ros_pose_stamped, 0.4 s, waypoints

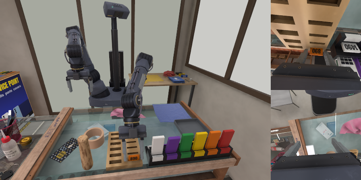R 387 -183 1101, 0 0 -100, 0 100 0, 110. L 748 111 960, 57 3 -82, -6 100 0, 56. Base. Camera 1100 83 1405, -91 8 -40, 8 100 2
right_pose: {position: {x: 0.3869, y: -0.1828, z: 1.1011}, orientation: {x: 0.000, y: -1.000, z: 0.000, w: 0.001}}
right_gripper: {position: 0.1100}
left_pose: {position: {x: 0.7476, y: 0.1110, z: 0.9598}, orientation: {x: -0.027, y: 0.954, z: 0.008, w: 0.299}}
left_gripper: {position: 0.0561}
base: {forward: 0.0000, left: 0.0000, turn_left: 0.000}

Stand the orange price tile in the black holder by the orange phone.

right_pose: {position: {x: 0.3869, y: -0.1830, z: 1.1010}, orientation: {x: 0.001, y: -1.000, z: 0.000, w: 0.000}}
left_pose: {position: {x: 0.7472, y: 0.1126, z: 0.9591}, orientation: {x: -0.027, y: 0.954, z: 0.008, w: 0.298}}
left_gripper: {position: 0.0511}
